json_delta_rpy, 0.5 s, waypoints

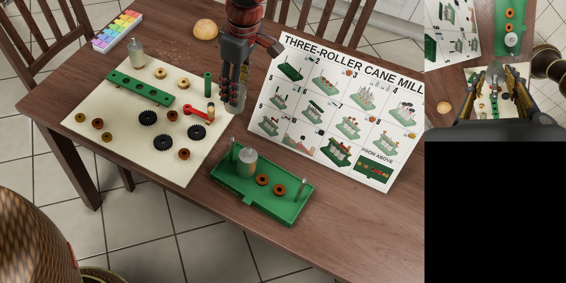R 686 150 241, 0 1 -100, -85 -52 -1, 48. Camera 356 -373 898, 26 51 -82, 90 -44 1

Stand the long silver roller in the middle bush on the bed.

{"arm": {"position": {"x": 12.7, "y": -116.1, "z": 12.2}, "rotation": {"roll": -0.4, "pitch": -0.3, "yaw": -1.6}, "grip": 0.31}}
